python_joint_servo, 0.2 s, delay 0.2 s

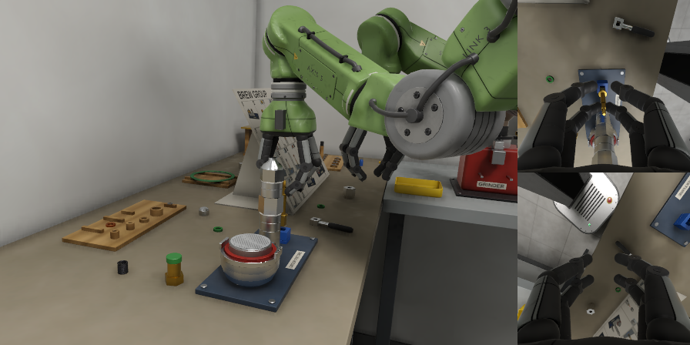R joints -36 -57 69 102 117 151 108, 261 -67 120, 0 0 -100, 71 71 0, 31, tips 18 -23 146, 18 24 147, -18 24 147, -18 -24 147. L joints -21 -35 61 90 107 164 141, 353 90 106, -4 0 -100, -97 -24 4, 18, tips 19 17 147, 18 -17 146, -18 -9 146, -18 9 147. Torso joints 792. Base. Camera -9 682 287, 57 -79 -22, -81 -59 3
right.servo_j([-0.628, -0.997, 1.206, 1.783, 2.046, 2.638, 1.889])
right.gripper.move(0.031)
right.move_thumb(0.018, -0.023, 0.146)
right.move_index(0.018, 0.024, 0.147)
right.move_middle(-0.018, 0.024, 0.147)
right.move_ring(-0.018, -0.024, 0.147)
left.servo_j([-0.362, -0.607, 1.066, 1.567, 1.871, 2.855, 2.468])
left.gripper.move(0.018)
left.move_thumb(0.019, 0.017, 0.147)
left.move_index(0.018, -0.017, 0.146)
left.move_middle(-0.018, -0.009, 0.146)
left.move_ring(-0.018, 0.009, 0.147)
torso.move(0.792)
base.move(0.000, 0.000, 0.000)

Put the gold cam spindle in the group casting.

right.servo_j([-0.628, -0.995, 1.202, 1.784, 2.048, 2.635, 1.891])
right.move_thumb(0.018, -0.024, 0.146)
right.move_middle(-0.018, 0.023, 0.147)
left.servo_j([-0.368, -0.600, 1.030, 1.578, 1.945, 2.768, 2.561])
left.move_thumb(0.019, 0.018, 0.146)
left.move_middle(-0.018, 0.002, 0.141)
left.move_ring(-0.018, -0.002, 0.142)
torso.move(0.793)
